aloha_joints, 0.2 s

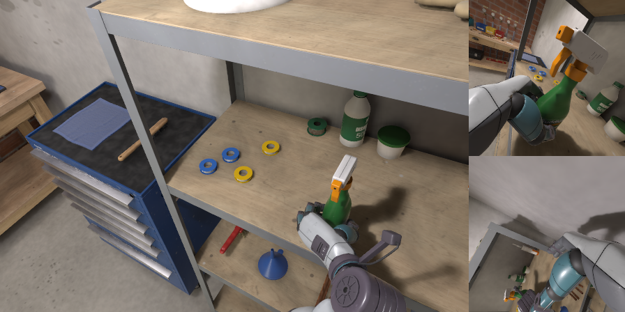R joints 55 21 -15 119 61 -77 98, 662 1 294, 1 99 -13, 94 -5 -33, 119, tips 21 -14 152, 30 130 154, 6 130 155. L joints 44 2 10 102 -65 -98 110, 701 525 70, 60 56 -58, 69 -73 0, 44, tips 21 -25 153, 30 -90 154, 6 -91 155. Torso joints 554. Camera 446 154 717, 9 70 -71, 97 -23 -10
[0.770, 0.029, 0.178, 1.780, -1.128, -1.709, 1.913, 0.37, 0.021, -0.025, 0.153, 0.030, -0.090, 0.154, 0.006, -0.091, 0.155, 0.960, 0.372, -0.257, 2.073, 1.067, -1.339, 1.718, 1.00, 0.021, -0.014, 0.152, 0.030, 0.130, 0.154, 0.006, 0.130, 0.155, 0.554]

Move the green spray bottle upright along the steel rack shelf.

[0.760, 0.043, 0.209, 1.806, -1.101, -1.703, 1.886, 0.25, 0.026, -0.064, 0.141, 0.030, -0.064, 0.147, 0.006, -0.076, 0.150, 0.958, 0.372, -0.258, 2.075, 1.066, -1.339, 1.719, 1.00, 0.021, -0.014, 0.152, 0.030, 0.130, 0.154, 0.006, 0.130, 0.155, 0.554]
